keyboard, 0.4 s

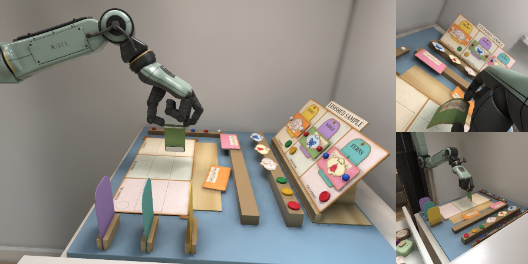R -53 243 638, -1 100 -1, 100 1 -4, 29, tips 22 23 131, 22 89 131, 8 53 78, -13 51 69. Camera 378, 1 37 93, 100 -4 0

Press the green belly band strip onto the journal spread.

> a26 f11 w7 x4
